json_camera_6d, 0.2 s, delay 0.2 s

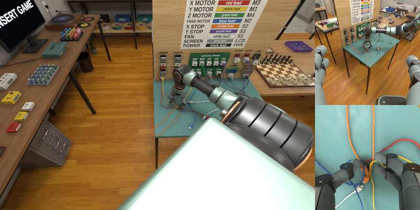R 119 -7 855, 0 63 78, -77 -49 40, 21, tips 0 -20 146, 12 19 147, -12 18 147. L -351 31 220, 70 -33 63, 68 57 -46, 126, tips 0 75 145, 12 -74 147, -12 -74 147. Base. Camera 746, 1 -62 -78
{"right": {"position": [0.119, -0.007, 0.855], "rotation": [-0.632, 0.604, -0.485, -0.775, -0.494, 0.395], "gripper": 0.021, "thumb": [0.000, -0.020, 0.146], "index": [0.012, 0.019, 0.147], "middle": [-0.012, 0.018, 0.147]}, "left": {"position": [-0.351, 0.031, 0.220], "rotation": [0.212, -0.751, -0.626, 0.682, 0.572, -0.455], "gripper": 0.126, "thumb": [0.000, 0.075, 0.145], "index": [0.012, -0.074, 0.147], "middle": [-0.012, -0.074, 0.147]}, "base": [0.000, 0.000, 0.000]}

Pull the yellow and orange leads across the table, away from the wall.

{"right": {"position": [0.122, -0.007, 0.856], "rotation": [-0.633, 0.601, -0.488, -0.775, -0.495, 0.394], "gripper": 0.021, "thumb": [0.000, -0.020, 0.146], "index": [0.012, 0.019, 0.147], "middle": [-0.012, 0.018, 0.147]}, "left": {"position": [-0.346, 0.029, 0.220], "rotation": [0.214, -0.751, -0.624, 0.682, 0.572, -0.455], "gripper": 0.126, "thumb": [0.000, 0.075, 0.145], "index": [0.012, -0.074, 0.147], "middle": [-0.012, -0.074, 0.147]}, "base": [0.009, 0.019, 0.000]}
